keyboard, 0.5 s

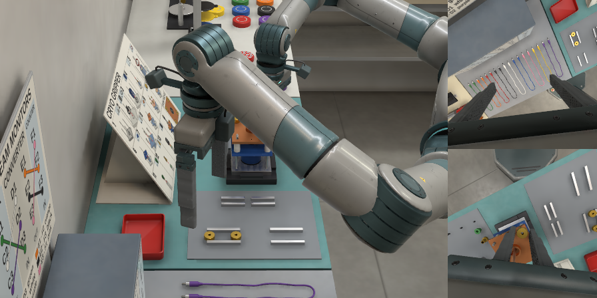R 123 1050 1558, 1 100 0, -54 0 -84, 32. L -24 767 955, 0 100 0, 34 0 94, 128. Base. Camera 1979, 1 58 82, 100 -1 0

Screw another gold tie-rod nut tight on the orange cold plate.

R> q59
